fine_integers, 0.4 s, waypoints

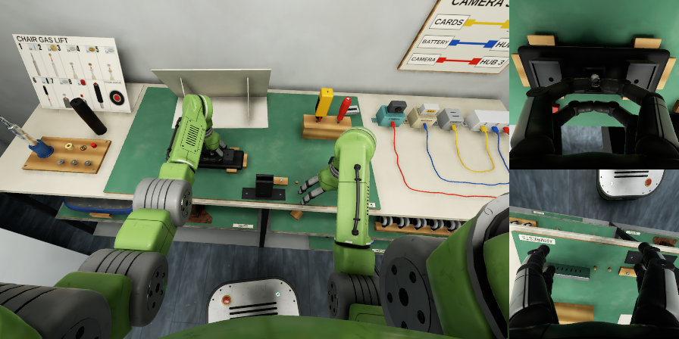R 379 -259 142, 0 0 -100, 0 100 0, 126, tips 18 -74 147, 18 74 147, -18 74 147, -18 -74 147. L 607 105 63, 0 0 -100, -17 -99 0, 9, tips 18 14 131, 18 -11 131, -18 -6 129, -18 6 129. Base. Camera 99 -8 817, 50 -5 -86, -10 -99 0
37897,-25866,14163,5,-31405,-2,12610,1842,-7382,14668,1842,7364,14674,-1842,7364,14674,-1842,-7363,14674,60741,10520,6332,-31285,2698,-37,938,1842,1428,13063,1842,-1110,13071,-1842,-628,12943,-1842,628,12944,0,0,0

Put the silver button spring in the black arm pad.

37938,-25868,14140,5,-31399,-1,12610,1842,-7381,14668,1842,7362,14674,-1842,7362,14674,-1842,-7362,14674,60823,10605,4959,-31349,2499,-63,0,1842,1100,12889,1842,-546,12790,-1842,-306,12791,-1842,306,12792,1,-1,0
